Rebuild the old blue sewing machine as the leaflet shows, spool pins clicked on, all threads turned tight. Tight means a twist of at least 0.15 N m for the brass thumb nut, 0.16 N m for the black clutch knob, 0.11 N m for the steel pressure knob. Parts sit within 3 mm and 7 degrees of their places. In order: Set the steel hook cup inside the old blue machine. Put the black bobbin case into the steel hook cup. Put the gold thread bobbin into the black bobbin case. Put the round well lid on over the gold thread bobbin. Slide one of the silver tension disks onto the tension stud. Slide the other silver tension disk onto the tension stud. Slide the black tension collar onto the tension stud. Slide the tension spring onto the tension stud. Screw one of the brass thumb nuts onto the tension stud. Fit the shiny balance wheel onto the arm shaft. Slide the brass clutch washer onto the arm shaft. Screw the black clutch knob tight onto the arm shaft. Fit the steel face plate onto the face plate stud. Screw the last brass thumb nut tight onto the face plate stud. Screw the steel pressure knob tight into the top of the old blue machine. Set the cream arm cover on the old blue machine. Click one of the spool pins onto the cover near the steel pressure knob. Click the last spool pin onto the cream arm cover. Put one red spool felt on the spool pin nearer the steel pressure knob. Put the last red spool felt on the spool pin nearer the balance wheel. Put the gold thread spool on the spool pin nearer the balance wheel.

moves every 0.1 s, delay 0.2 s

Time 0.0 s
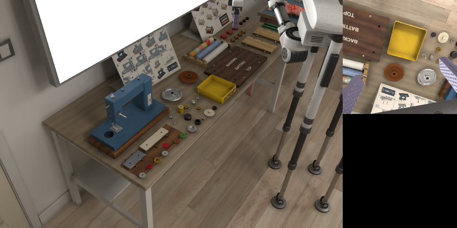C542 R578706656500600500487500401110e634692712

hold
R500497500
R500491500e500491500
R500482500e500482500
R500476500e500477500
R500474500e499476499
R500475500e500477499
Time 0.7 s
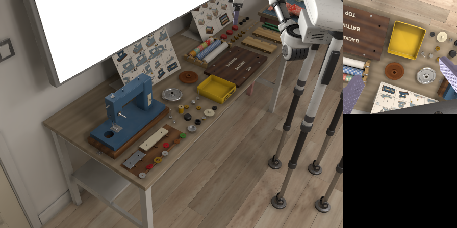C542 R578701656500600500487500401110e634688712

R500479500e500479500
R500483500e501481501
R500490500e501485502
hold
hold
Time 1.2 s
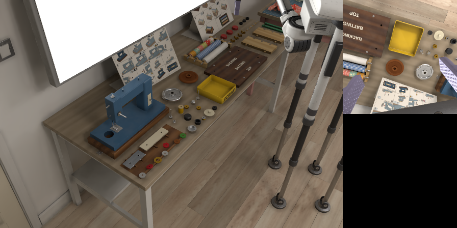C542 R578689656500600500487500401110e634676712

hold
hold
hold
R498504496496498504460
R495510491492496508460
R492513486491495510460
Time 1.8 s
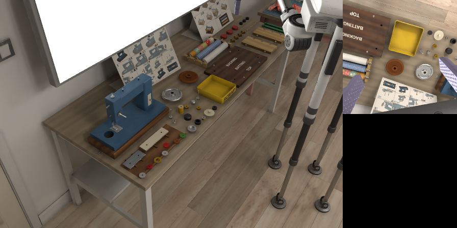C542 R578689656500600500487500401110e634674713

R491512480492494510460
R489505469496492508467
R487497463502492505500e477486485
R486496465506492505500e477478480
R487498473507493505500e482482483
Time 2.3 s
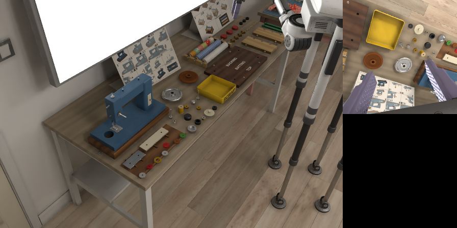C542 R574694647485598487498486401070e631682716

R493500485504496504500
R497500495
hold
hold
hold
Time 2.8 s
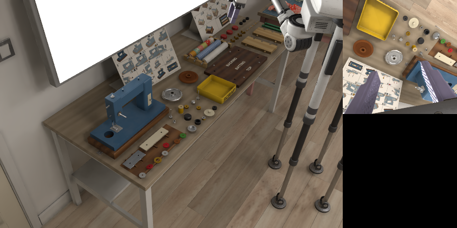C542 R569693635480598493508495400060e623675709

hold
B500502499
B500505498
B500507498
B500508497
B500509496
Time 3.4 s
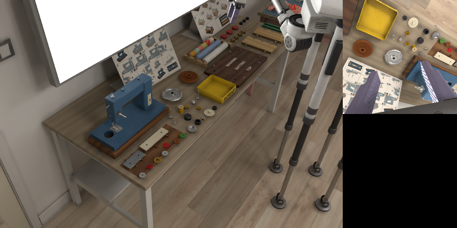C542 R569693634480598493508495400060e623675709

B500510496
B500512496
B500514495
B500516493
B500518493
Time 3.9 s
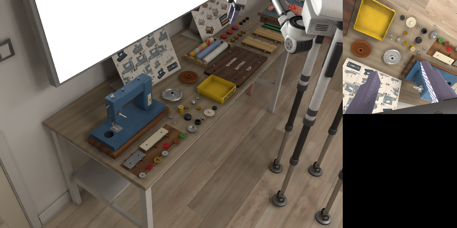C542 R568693631480598493507495400060e623675705

B500519493
B500520492
B500522491
B500524491
B500525491
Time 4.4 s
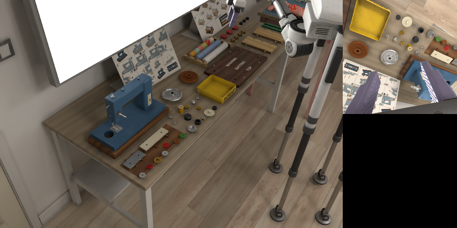C542 R567693625479598494504495400060e624675697

B500526490
B500528489
B500529488
B500530488
B501532488
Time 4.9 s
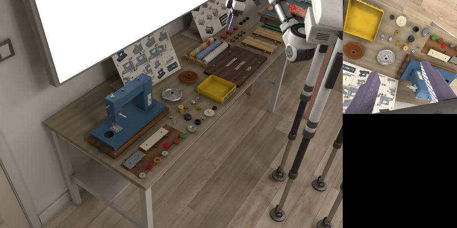C542 R565693616479598495500495400060e625675687

B501533487
B500534487
B500536486
B500537486
B500538485
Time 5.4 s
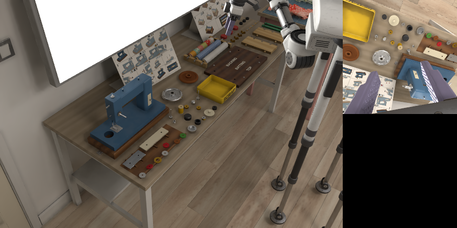C542 R561693606479598496495495400060e625675674

B500538485
B501539485
B501540485
B500542484
B500543483
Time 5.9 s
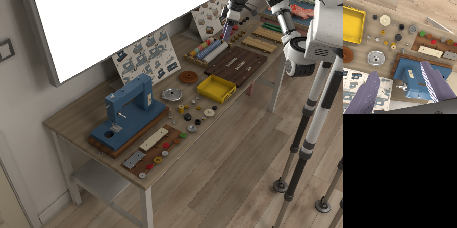C542 R557693594479598497490495401060e624675659

B501543483
B501543483
B500544483
B500545483
B500545483
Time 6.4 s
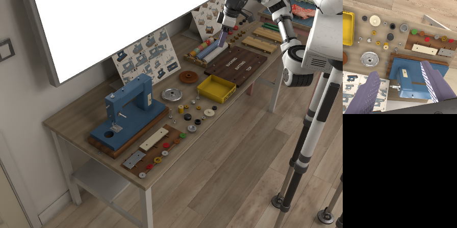C542 R551693581479598498483495402060e622675642

B501546482
B501546482
B501547482
B500547482
B500547481
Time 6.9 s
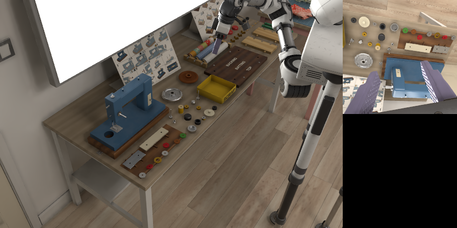C542 R544693568478598500477495403060e619675623

B501547482
B501547482
B501548482
B500548481
B500547481
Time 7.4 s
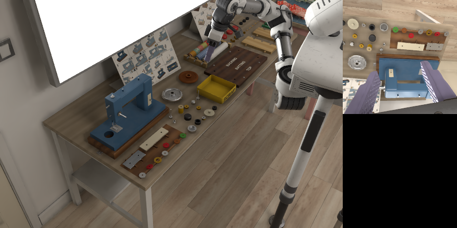C542 R536693554479598501470495405060e615675605

B501547482
B501547482
B501547482
B500546482
B500546482
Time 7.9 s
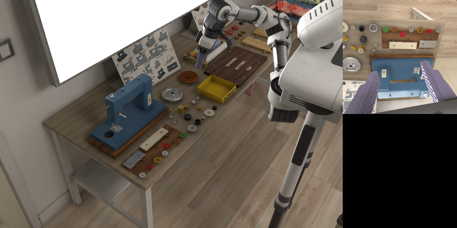C542 R527693542479598503464495407060e609675586

B500545482
B501545483
B501544483
B501544483
B500543483
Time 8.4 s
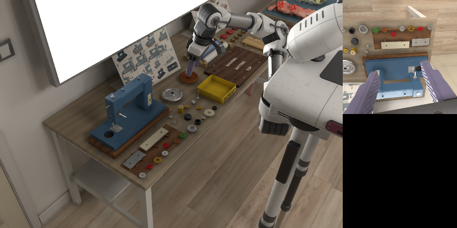C542 R518693530479598504458495410060e603675569

B500543484
B500542484
B501541484
B501540484
B500539485
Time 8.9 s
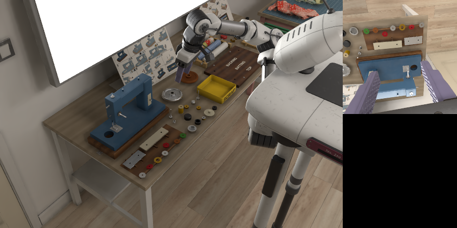C542 R508693519479598505452495412060e595675553

B500537486
B500536486
B500536486
B500535486
B501534487
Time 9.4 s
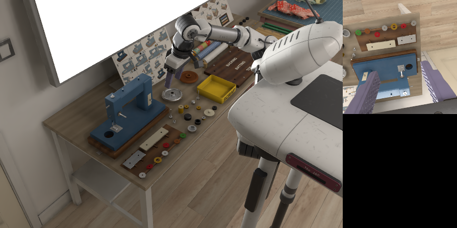C542 R499693511479598506447495415060e588675540

B501532488
B500531488
B500529488
B500528489
B500527490
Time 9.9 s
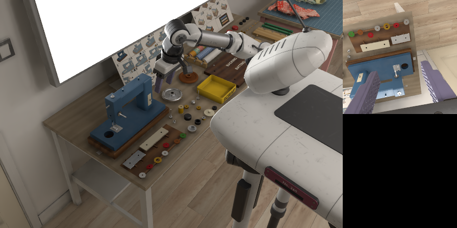C542 R491693504480598507443495418060e581675528

B500526490
B500524491
B500522491
B500521492
B500520492
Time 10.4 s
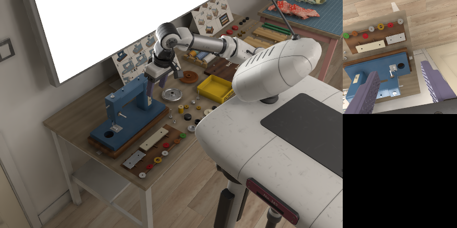C542 R484693498480598508440495420060e575675519

B500518493
B500516494
B500514495
B500513495
B500512495
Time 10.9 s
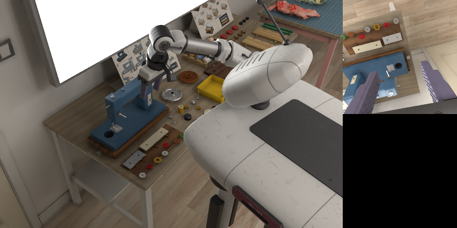C542 R480693495480598509438495422060e570675513

B500510496
B500508497
B500506498
B500504498
B500503499
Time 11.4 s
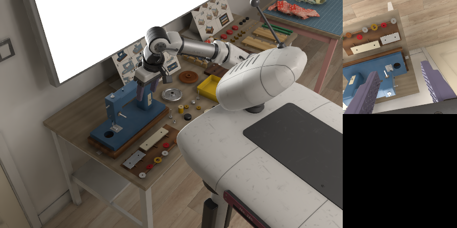C542 R477693493480598509437495423060e568675509

hold
hold
hold
hold
R503506504498502500500
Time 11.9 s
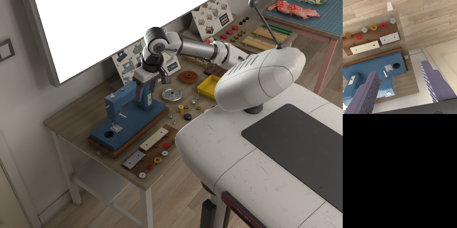C542 R476693493480598509437495423060e567675509

R507512509496505500500
R511520516493509500500
R514526520490513500500
R516530523489514500500
R518531525489515500500
